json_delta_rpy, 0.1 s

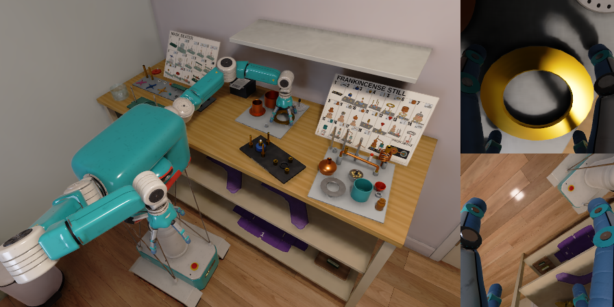R 354 -222 1030, 0 0 -100, 0 100 0, 126, tips 0 -73 123, 72 0 123, 0 72 123, -72 0 123. L 403 646 884, 0 0 -100, 61 79 0, 126, tips 0 73 123, 73 0 123, 0 -73 123, -73 0 123. Base. Camera 795 -503 1798, -39 60 -70, 87 48 -8

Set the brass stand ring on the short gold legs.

{"left": {"thumb": {"thumb_x": 0.0, "thumb_y": -4.1, "thumb_z": 0.2}, "index": {"index_x": -4.5, "index_y": 0.0, "index_z": 0.0}, "middle": {"middle_x": 0.0, "middle_y": 4.8, "middle_z": 0.3}, "ring": {"ring_x": 4.1, "ring_y": 0.0, "ring_z": 0.2}}}
